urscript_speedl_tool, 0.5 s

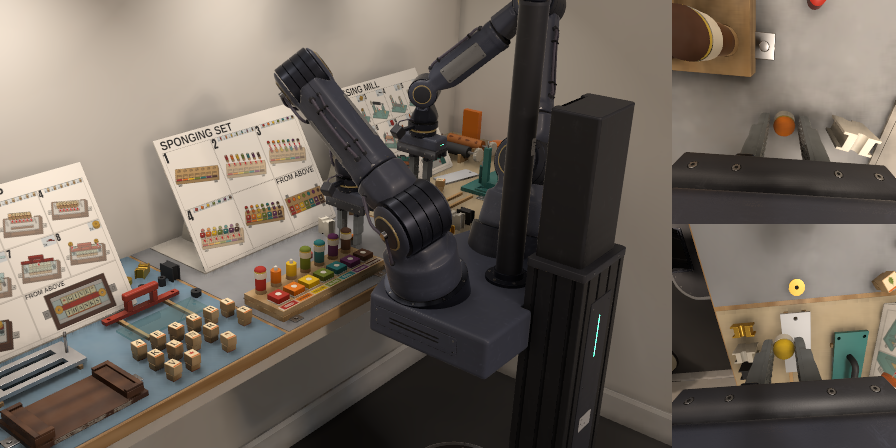R 205 729 1933, 0 100 0, -75 0 66, 24. L 40 824 1827, 0 100 0, -75 0 66, 33. Base. Camera 840, 0 40 92, 100 -1 0

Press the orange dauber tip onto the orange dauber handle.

speedl(in_tool([0.000, 0.000, 0.000, 0.00, 0.00, 0.00]), a=5) # right
rq_move(255) # right
speedl(in_tool([0.000, 0.000, 0.000, 0.00, 0.00, 0.00]), a=5) # left
rq_move(255) # left
set_base([0.000, 0.000, 0.000])
